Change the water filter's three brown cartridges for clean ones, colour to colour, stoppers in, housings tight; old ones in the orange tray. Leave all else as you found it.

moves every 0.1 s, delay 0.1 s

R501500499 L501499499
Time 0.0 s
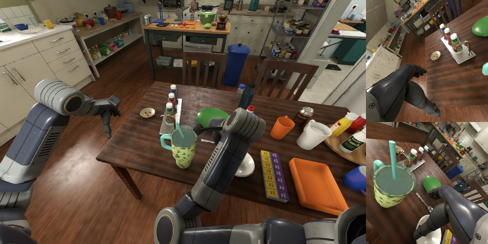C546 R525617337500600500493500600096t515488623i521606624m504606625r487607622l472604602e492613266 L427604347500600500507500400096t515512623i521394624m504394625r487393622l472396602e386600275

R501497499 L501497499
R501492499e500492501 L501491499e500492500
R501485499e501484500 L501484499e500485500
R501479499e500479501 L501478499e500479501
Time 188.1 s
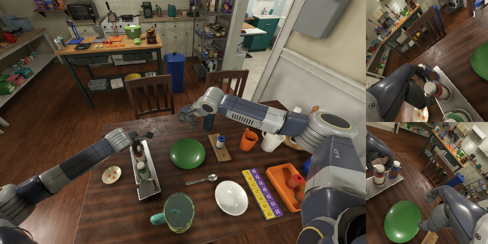C546 R499626366500600500441500581056t515511625i524582626m506583626r490540566l478539560e585575310 L436653353501600500548500412044t515483624i524424625m506423625r490460566l479461559e393606278

L500500498499442501500
L500500498499443501500e547505534
L501501497499462501500
L501500497499485501500
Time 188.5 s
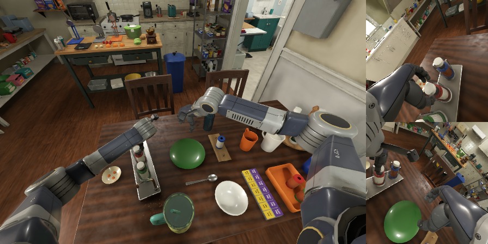C546 R498626366500600500441500581056t515511625i524582626m506583626r490540566l478539560e585575310 L436653353500600501597500476044t515483624i524424625m506423625r490460566l479461559e409609290

L500499497499497500500
hold
Lt500498500i500503500m501503500
L500500500500501500500t500489500i500511500m501511500
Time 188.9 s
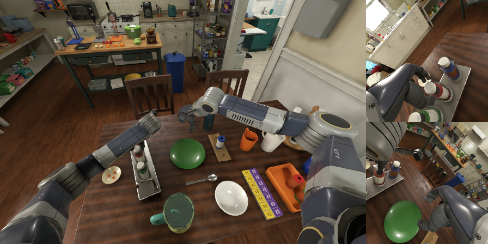C546 R499626366500600500441500581056t515511625i524582626m506583626r490540566l478539560e585575310 L436653353500600500598500483044t515483624i524424625m506424625r490460566l479461559e410609291

Lt500488500i500512500m500512500
L500500499500501500500t500489500i500512500m500512500
L500500498500503500500t500498499i499503499m500502499
L500500499500521500500t502480494i498510497m500509496r500500498l500500499
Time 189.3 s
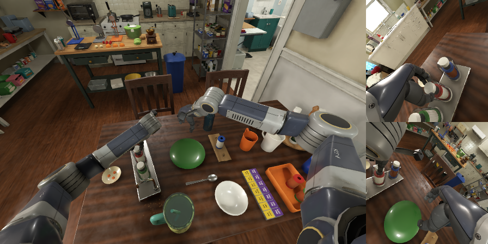C546 R499626366499600500441500581056t515511625i524582626m506583626r490540566l478539560e585575310 L436653353500600500598500481027t515475625i525434626m506433627r490460566l479461559e410609291

L500501499500544500500t504464485i497517493m499516491r500500497l500500497e465496478
L500500499500555499500t505457480i497521492m499520490
L499500499500557499500i497521492r500500497l501500497e456488465
L500500499500558500500t504458480i497522492m499521491r500500497
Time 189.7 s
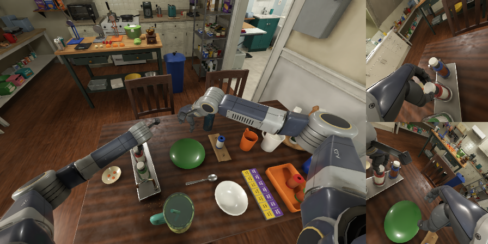C546 R499626366499600500441500581056t515511625i524582626m506583626r490540566l478539560e585575310 L436653353500600499566499425024t516473624i524435625m506434625r490460563l479461557e393606278

L500500499500557500500l501499498e463477469
L500500499500551500500r500500497l500500498
L500500498500544499500e478471488
L500501498500541499500m499522490r500499497l500500498
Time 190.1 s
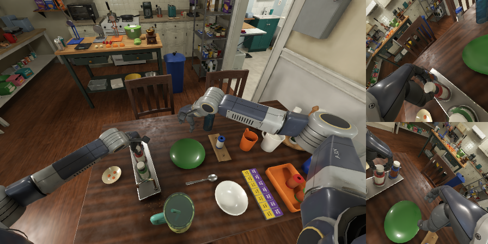C546 R499626366499600500441500581056t515511625i524582626m506583626r490540566l478539560e585575310 L437653353499600499491499400024t515473624i525435625m507434625r490460560l479460554e380595268

L500501499500537500500
L499500499500534500500
L500500499499533500500r499499499l500499499
L500500499499534500500
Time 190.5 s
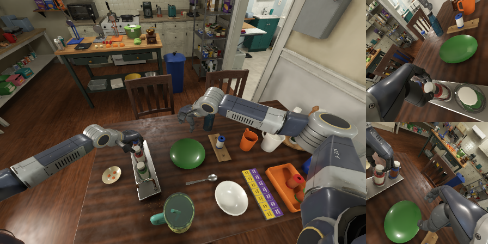C546 R499626366499600500441500581056t515511625i524582626m506583626r490540566l478539560e585575310 L436653353499600500440500420024t515473624i525435625m508433626r490459557l479460552e377587270

L500500499500537499500
L500500499500539499500r500499499l500499499e518518519
L500500499500544500500
L500500499500551501500
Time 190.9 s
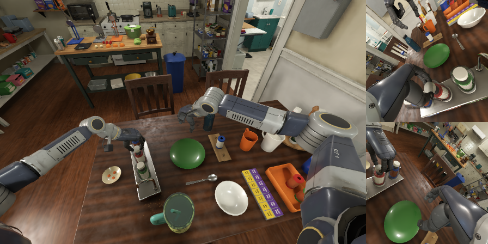C546 R499626366500600500441500581056t515511625i524582626m506583626r490540566l478539560e585575310 L436653353500600500406500465024t515473624i525435625m509433626r490458556l478458551e384593278

L500500499500556501500
L500501499500558500500e546483553
L500501499500558500500e553477550
L500500499500558501500
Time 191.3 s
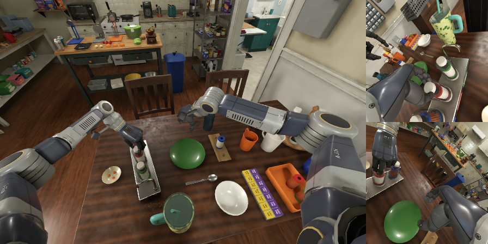C546 R499626366500600500441500581056t515511625i524582626m506583626r490540566l478539560e585574310 L436653353501600500412501548024t515473624i525435625m509433625r490458556l478458551e402586299

L500500499500545501500t506459480m497523489r500499500
L500499498500521501500
hold
hold
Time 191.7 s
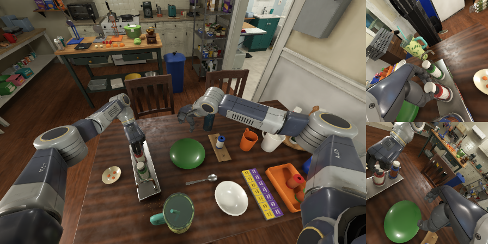C546 R498626366499600500441500581056t515511625i524582626m506583626r490540566l478539560e585575310 L436653353501600499447501585024t515473624i526435625m510433625r490457556l478458551e414584306

hold
Lt503477493i497511497m497512496
L499499498500499500500t501500500i500500501m500501500
L500499498500498500500t500502500i500499500m501499500
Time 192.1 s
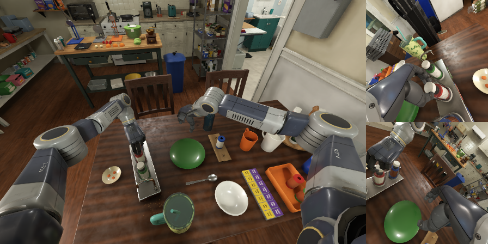C546 R499626366499600500441500581056t515511625i524582626m506583626r490540566l478539560e585575310 L436653353500600499446501584026t515474624i526434626m508433626r490457556l478458551e414584306

L500500499501494500500t500503500i500498500m501498500
L499500499501475501500t500503499i500496499m501497499
L499500498500454500500t500506499i499493499m500493499r500501502l500501501e456509473
L499499498500444500500t500507500i499490499m499490499r500502504l501503503
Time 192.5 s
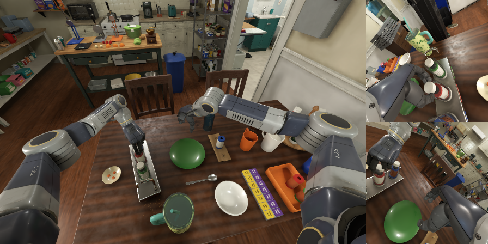C546 R498626366499600500441500581056t515511625i524582626m506583626r490540566l478539560e585575310 L436654353499600500419499559034t515478624i526430625m510428625r490457556l478458551e403586299

L500499498500442500500i499494500m497494500r500501503l500501504e451513454
L501499498501442499500i499497500m497498500r500501506l500501503
L501499498501444499500t500500501m498501500l500499504e466510453
L502498499501450499500t500499500r500501505l501501504
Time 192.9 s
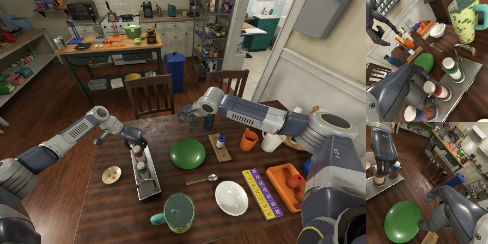C546 R499626366500600500441500581056t515511625i524582626m506583626r490540566l478539560e586575310 L436654353499600500403499476046t515484624i524423625m507422625r490459563l478460556e384591279

L502498499501457499500r500500502l501501504
L501499499500460500500m500501500r500500502e486490483
L500500499500463500500e491490491
L501500499500466500500
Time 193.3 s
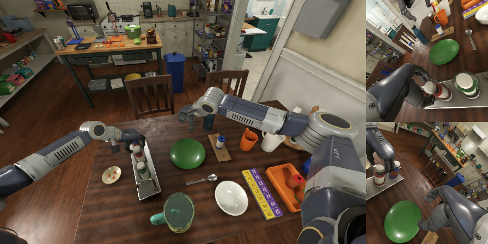C546 R499626366500600500441500581056t515511625i524582626m506583626r490540566l478539560e585575310 L436654353499600500435499424044t515482624i524423625m507423625r490460566l479461559e378589269

L502499498500467499500
L501499499500466500500e505514499
L500499499500463500500
L500499500500460500500
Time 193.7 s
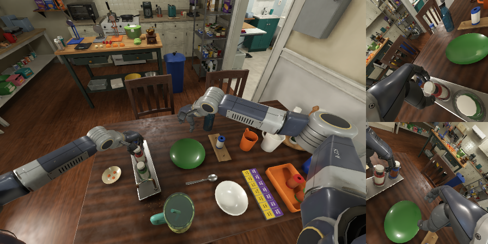C546 R499626366500600500441500581056t515511625i524582626m506583626r490540566l478539560e585575310 L437654353500600499482499402044t515482624i524423625m507424625r490460566l479461560e379594268

L500499501500454501500e523527516
L500500500500447501500
L500500500500443501500e539522535
L501500499500442501500
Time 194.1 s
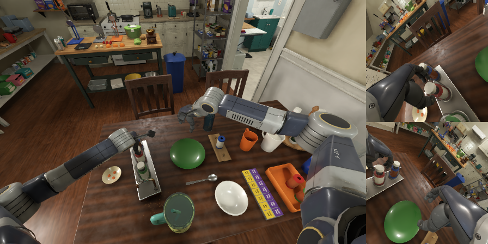C546 R499626366500600500441500581056t515511625i524582626m506583626r490540566l478539560e585575310 L436653353501600500555500417044t515482624i524423625m507424625r490460566l479461560e392605278

L501500499500442501500e547510538
L500500498499442500500
L501500497499459500500
L501501496499483501500
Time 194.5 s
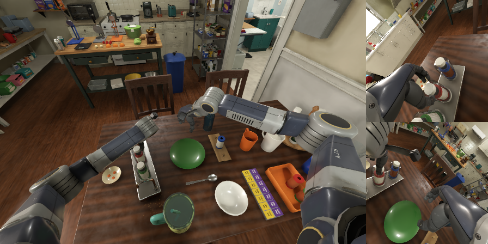C546 R498626366499600500441500581056t515511625i524582626m506583626r490540566l478539560e585575310 L436653353501600501598499480044t515482624i524423625m507424625r490460566l479461560e409609290

hold
hold
L500500499500501500500t500499500i500501500m500501500
L500500500500502500500t500490500i500510500m500510500
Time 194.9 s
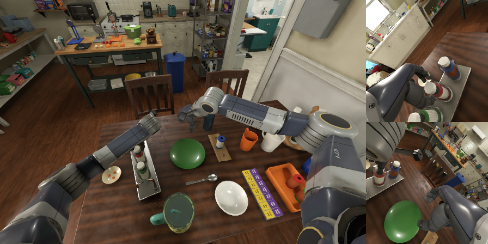C546 R499626366500600500441500581056t515511625i524582626m506583626r490540566l478539560e585575310 L436654353500600500598500482044t515482624i524423625m507424625r490460566l479461560e411609291

Lt500488500i500512500m500512500
L500499499500506500500t500489500i499512500m500512500
L500499499500526500500t500498500i499500500m499500500e479496490
L500500499500546500500t502482494i498506497m499507496r500500498l500499498
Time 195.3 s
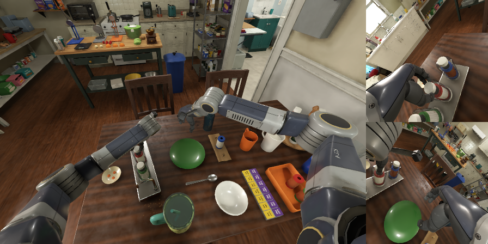C546 R498626366499600500441500581056t515511625i524582626m506583626r490540566l478539560e585575310 L436653353500600500593500464028t515476625i524433626m506433626r490460566l479461560e406608288

L500500499500555500500t504466486i498514495m499514493r500500497e456491469
L499500499500557500500t504459480i498519493m500519491l501500497
L499499499500558500500t503461482r500500497l501500498e459481465
L500499500500557499500t502460481i497521493m499521491r500500497l501499498
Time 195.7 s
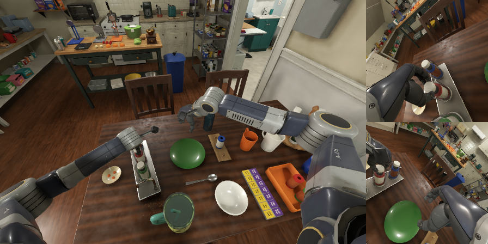C546 R499626366499600500441500581056t515511625i524582626m506583626r490540566l478539560e585575310 L436654353499600500534500406024t517472624i524433625m507433625r490460563l479461557e388603274

L500499500500550499500r500500497l500500498e472471481
L500500499500543499500r500500497l500500498
L500500499500539500500l500500498
L500500499500536500500i498522492m501520491r500499497l500499498
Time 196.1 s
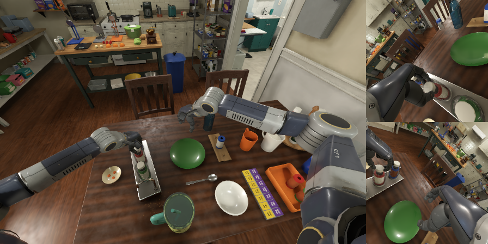C546 R499626366500600500441500581056t515511625i524582626m506583626r490540566l478539560e585575310 L437654353499600500466499406024t516472624i522433625m504434625r490460559l479460554e378590268

L499500500500534499500
L499500500500533499500
L500499500500534500500t501460481r499499498l500499498
L501499500500537500500
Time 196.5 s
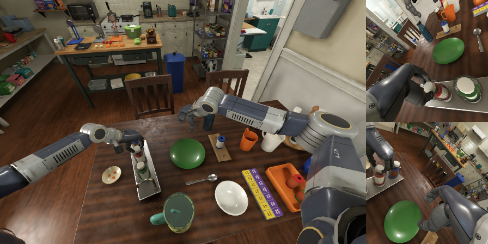C546 R499626366500600500441500581056t515511625i524582626m506583626r490540566l478539560e585575310 L436654353500600500424500435024t516472624i523433625m505434625r490459557l479459552e378589271

L500499500500540500500e520518521
L500500500500546500500
L500500499500553500500
L500500499500557501500e539486552
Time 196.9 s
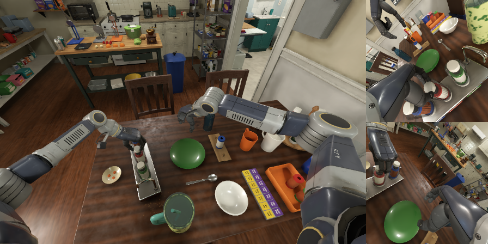C546 R499626366500600500441500581056t515511625i524582626m506583626r490540566l478539560e585575310 L436654353500600500400500499024t515472624i523433625m505433625r490458556l478458551e389593284

L501500499499558501500
L501500499499558501500t501461481r500499500e556479549
L501500499500557500500
L501499499500541500500
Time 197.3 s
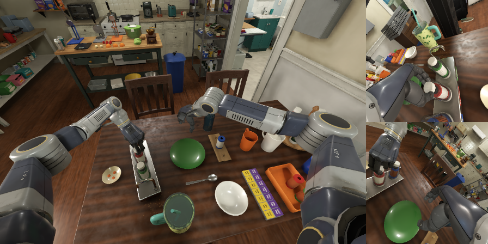C546 R499626366500600500441500581056t515511625i524582626m506583626r490540566l478539560e585575310 L436654353501600500435500576024t515472624i523433625m505433625r490458556l478458551e410585304

L501499498500517501500
hold
hold
hold
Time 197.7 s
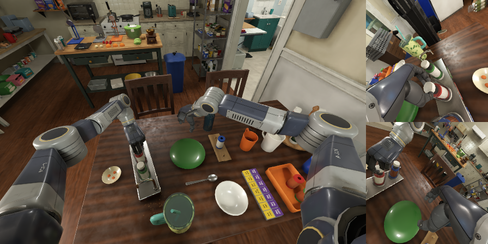C546 R499626366500600500441500581056t515511625i524582626m506583626r490540566l478539560e586575310 L436654353501600500447500585024t514472624i523434625m505433625r490458556l478458551e414584306

hold
L502499498
hold
hold
Lt500473490i499513496m500514494
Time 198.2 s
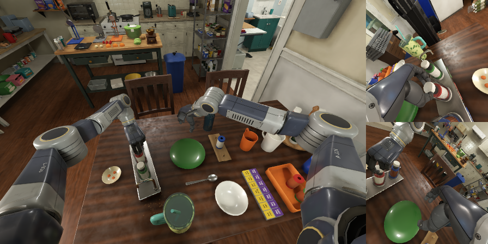C546 R499626366500600500441500581056t515511625i524582626m506583626r490540566l478539560e586575310 L436654353500600500447500585024t514472624i523434625m505433625r490458556l478458551e414584306

L502498498500499500500t500493498i500503499m500504499
Lt500501500i500499500m500499500
L502499498500495500500t500502500i499497500m500498500
L501499498500475500500t500502500i499496500m500497500e477502487
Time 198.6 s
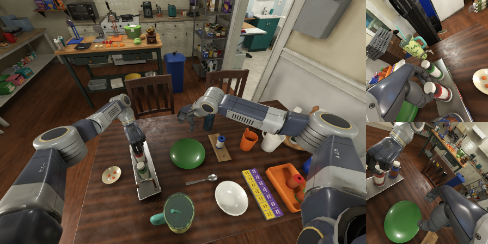C546 R499626366500600500441500581056t515511625i524582626m506583626r490540566l478539560e585575310 L437654353500600500444500583029t514476624i524432625m505432625r490458556l478458551e413584305

L500499498500453500500t500505500i500495500m500495500r500500501l500500501
L499500497500444500500t500509500i500492500m500493500r500500503l500501504
L499499497500442500500t501507500i501495500m501494500r500501503l500501503e451515454
L499499498500442500500t501503500r500502507l501502505
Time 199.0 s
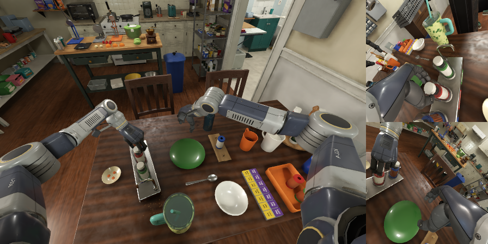C546 R499626366500600500441500581056t515511625i524582626m506583626r490540566l478539560e586575310 L437654353499600500402499519044t514483624i523424625m506425625r490458559l478459554e392589289

L500499499501443500500l500500503e465508453
L501499499501449500500r500500504l500500503
L501499499501456499500r500500502l500500502e481494473
L501499499501461499500r500500502
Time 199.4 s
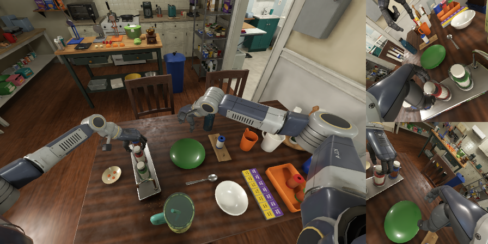C546 R499626366500600500441500581056t515511625i524582626m506583626r490540566l478539560e586575310 L437654353500600500416500445044t515483624i524424625m506424625r490459564l478460558e380590273

L500499499500464500500e491491489
L501500499500467500500l501500501
L501499499500468500500e500502498
L501499498500466500500
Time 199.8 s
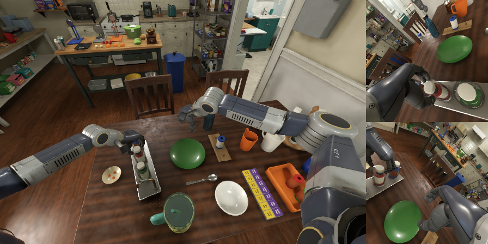C546 R499626366500600500441500581056t515511625i524582626m506583626r490540566l478539560e585575310 L437654353500600500454499411044t515483624i524424625m506424625r490460566l479460559e377588269

L501500499500463500500l500501501
L500499500500460500500
L500499500500455500500e522529514
L500499500500448501500
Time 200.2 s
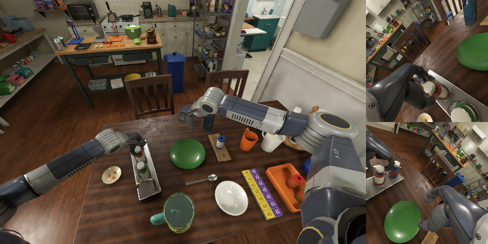C546 R499626366500600500441500581056t515511625i524582626m506583626r490540566l478539560e585575310 L437654353501600499514499401044t515483624i524424625m506424625r490460566l478461560e383599271

L500499500500443501500e539523534
L500500500500442501500
L500500499500442501500e547511538
L501500498499442501500
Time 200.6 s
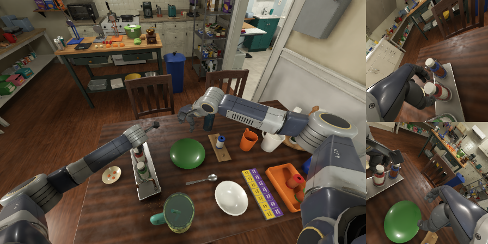C546 R499626366500600500441500581056t515511625i524582626m506583626r490540566l478539560e585575310 L436654353501600501584500447044t515483624i524424625m506424625r490460566l478461560e401608285

L501500497499457501500
L501501497499481501500
hold
hold
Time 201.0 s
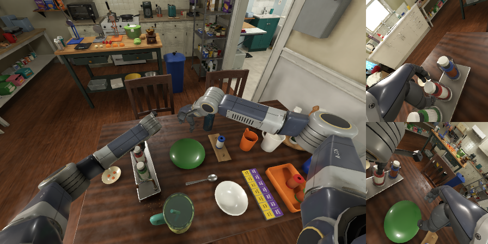C546 R498626366499600500441500581056t515511625i524582626m506583626r490540566l478539560e585575310 L436654353500600500599500483044t515483624i524424625m506424625r490460566l478461560e410609291

hold
hold
hold
L500499500
L499499500
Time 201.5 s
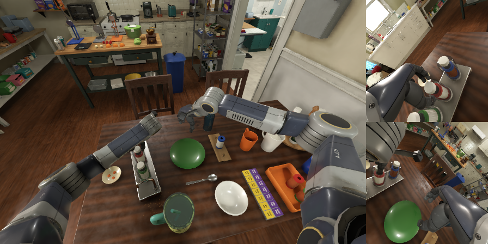C546 R499626366499600500441500581056t515511625i524582626m506583626r490540566l478539560e585575310 L436654353500600500598500482044t515483624i524424625m506424625r490460566l478461560e410609291

hold
hold
Lt500499500m500501500
L500500499t500491500i500508500m500509500
L500500499500501500500t500488500i500511500m500512500
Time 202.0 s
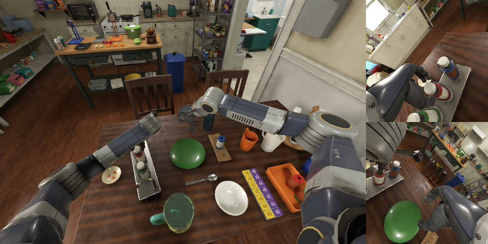C546 R499626366499600500441500581056t515511625i524582626m506583626r490540566l478539560e585575310 L436654353500600500598500482043t515483624i524424625m506424625r490460566l478461560e410609291

L500500499500502500500t500489500i500511500m500512500
L500500499500506500500t500493500i500509500m500505500e495497499
L500500499500525499500t501493498i499502499m500504498
L500500499500545499500t502476492i498509497m499511495r500500498l501499498e464495477
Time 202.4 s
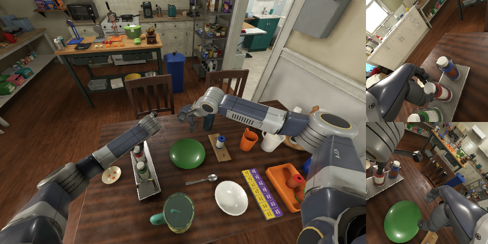C546 R498626366499600500441500581056t515511625i524582626m506583626r490540566l478539560e585575310 L436654353500600500596500473027t515476625i525434626m506433626r490460566l478461560e406608289

L500500499500554500500t504461483i497516494m499518491r500500497
L500500499500556500500t504458480i497520493m499521490l501500497e457487467
L499500499500556500500t504458480i497521492m500522490r500500497l501500497
L499500499500555499500t503459480r500500497e464477470
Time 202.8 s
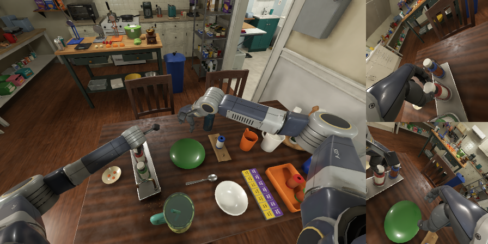C546 R499626366499600500441500581056t515511625i524582626m506583626r490540566l478539560e585575310 L437654353500600499546500411024t516473624i524434625m505434625r490460563l479461557e388603275

L500500499500550499500r500500497l500500498
L500500499500544499500r500500497l500500498e479469491
L500500499500540499500
L500500499500536500500m497523489r500499497l500499498
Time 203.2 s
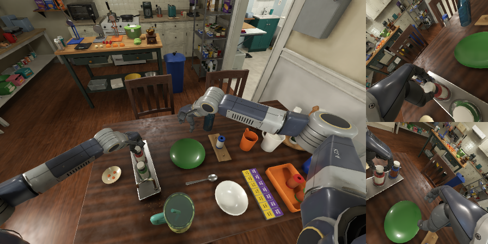C546 R499626366500600500441500581056t515511625i524582626m506583626r490540566l478539560e586575310 L437654353500600499474499403024t516473624i524434625m508433625r490460560l479460554e378590269

L500500499500532500500
L499500500500531500500
L499500501500534500500i497522492r500499499l500499498
L499499501500537500500
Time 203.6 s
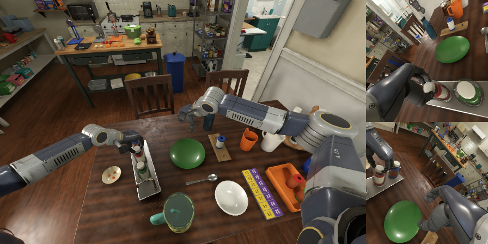C546 R499626366499600500441500581056t515511625i524582626m506583626r490540566l478539560e585575310 L436654353499600500431500428023t517472624i523434625m503435625r490459557l479459552e378588271

L500499501500538499500e519520518
L500500501499544500500t500460481r499499499
L500500500499551500500
L500500500500547500500
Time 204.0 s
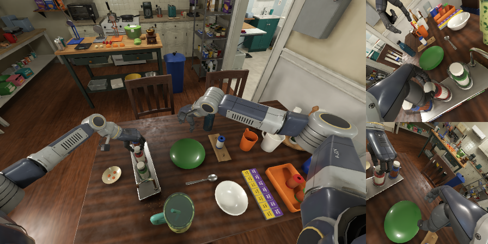C546 R499626367500600500441500581056t515511625i524582626m506583626r490540566l478539560e585575311 L436655353500600500401500483023t518472624i523434625m502435625r490458556l478459551e388593283

L500499500500538500500t498460481m503521490e529491537
L501499500499533500500
L501499499499533500500
L500500499500533501500t496460480e534486530
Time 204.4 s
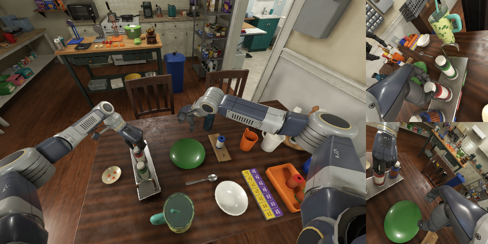C546 R499626366500600500441500581056t515511625i524582626m506583626r490540566l478539560e585575310 L436655353501600500408500540023t520473624i523434625m506435626r490458556l478459551e399589296

L500500498500532501500
L500499498500522501500t493460480
L499499498499509501500
Lt488459480m499519490
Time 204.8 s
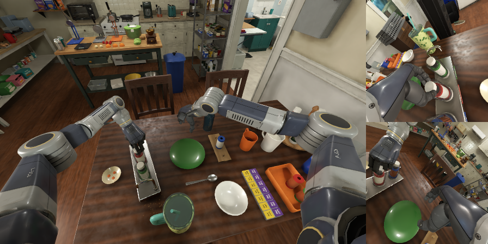C546 R498626366499600500441500581056t515511625i524582626m506583626r490540566l478539560e585575310 L436655353501600501429500570023t524472624i523433625m506436625r490458556l478459551e408585302

hold
L499499497500502501500
L499499498500508501500t488460480i499524491m501520490
L500499498500515500500
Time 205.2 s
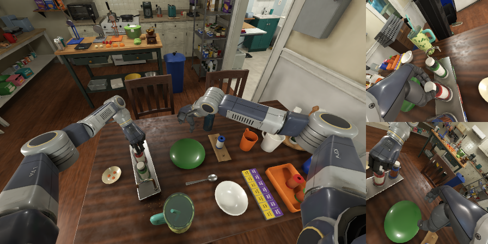C546 R499626366499600500441500581056t515511625i524582626m506583626r490540566l478539560e585575310 L437655353501600500430500571023t522472624i522432626m504436625r490458556l478459551e409585303

L500499498500513500500
hold
L499499497
hold
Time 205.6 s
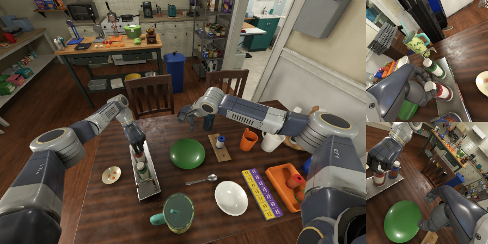C546 R498626366499600500441500581056t515511625i524582626m506583626r490540566l478539560e585575310 L436655353501600500439501579021t525471624i524433626m504437625r490458556l478459551e412585305

R500499498 Lt492465484i497520493m502517491
R504500490 L499499497500498501500t495486496i499509498m501507497
R510500481500501499500 L499499497500493501500t500501500i500499500m500499500
R516500471501502499500 L499499497500491501500t499502500i500498500m499498500
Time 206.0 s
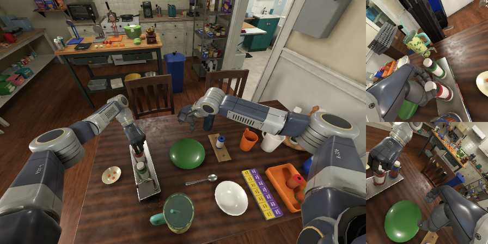C546 R500626363500600500442500581056t515511625i524582626m506583626r490540566l478539560e588575308 L437655353501600500436500577022t526472624i524432626m504436625r490458556l478459551e410585303

R519500465500502500500 L499499497499490501500t499503500i500497500m500497500
R517499469e521500483 L499491498499493501500t499503500i500497500m500496500e495494498
R513499477500501500500e516497487 L500480500500496500500t496510501i500491500m501489500r500500503l500500502
R507500486e508499493 L503476509500488500500t493513500i499490499m502485499r500501504l500501503
